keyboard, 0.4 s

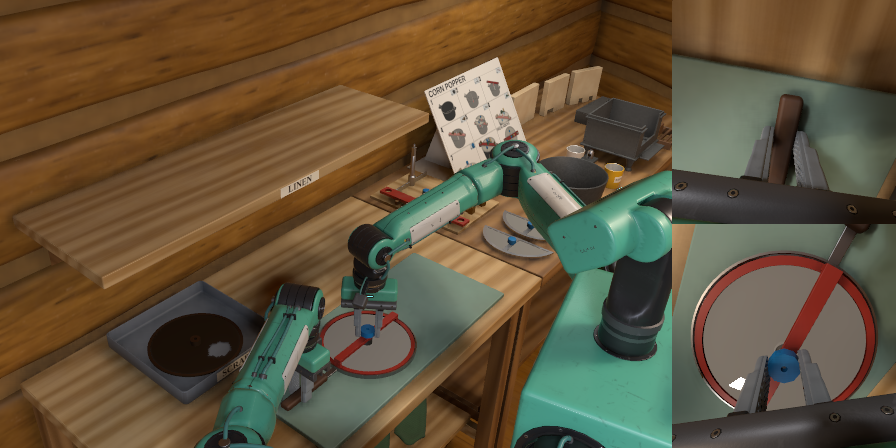R 79 958 1140, 0 100 0, -100 0 7, 29. L -55 981 986, -1 100 0, -76 0 65, 21. Base. Camera 1010, 1 52 85, 100 -1 0

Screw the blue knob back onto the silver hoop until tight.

R> d1 e50 x12 L> x9
